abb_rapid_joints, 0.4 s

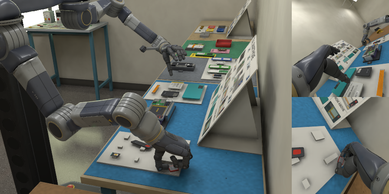R joints 5 38 16 73 18 -85 -48, 598 -252 3, 0 0 -100, 86 50 0, 11, tips 17 27 106, 18 63 108, 7 43 74, -10 40 66, -21 39 60. L joints 79 89 -128 78 -155 -64 -131, 476 303 117, 43 -64 -64, -36 53 -77, 96, tips 15 12 123, 21 -106 124, 4 -106 125, -13 -107 122, -28 -104 102. Torso joints 542. Base. Camera 749 -922 528, -29 87 -40, 95 30 -4
T_ROB_R: MoveAbsJ [5.3,38.0,15.7,72.9,18.1,-85.0,-47.8], vmax, fine, tool0;
T_ROB_R: g_MoveTo 11.0;
T_ROB_R: Set_thumb [17.0,27.2,106.5];
T_ROB_R: Set_index [17.6,63.3,108.1];
T_ROB_R: Set_middle [6.7,43.1,73.9];
T_ROB_R: Set_ring [-9.6,40.4,66.0];
T_ROB_R: Set_little [-21.1,38.8,59.8];
T_ROB_L: MoveAbsJ [79.4,89.3,-128.2,78.4,-154.5,-64.3,-130.6], vmax, fine, tool0;
T_ROB_L: g_MoveTo 96.0;
T_ROB_L: Set_thumb [15.0,12.0,123.1];
T_ROB_L: Set_index [21.1,-105.7,124.2];
T_ROB_L: Set_middle [4.0,-106.2,125.3];
T_ROB_L: Set_ring [-12.5,-106.9,121.6];
T_ROB_L: Set_little [-28.1,-104.4,102.2];
Set_torso [541.9];
Set_base [0.0,0.0,0.0];

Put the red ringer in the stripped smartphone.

T_ROB_R: MoveAbsJ [5.4,38.3,15.6,73.4,18.1,-85.8,-47.5], vmax, fine, tool0;
T_ROB_R: g_MoveTo 0.0;
T_ROB_R: Set_thumb [18.1,31.4,105.0];
T_ROB_R: Set_index [18.7,59.6,106.3];
T_ROB_R: Set_middle [6.7,43.2,69.1];
T_ROB_R: Set_ring [-9.5,40.4,61.3];
T_ROB_R: Set_little [-20.1,38.9,55.1];
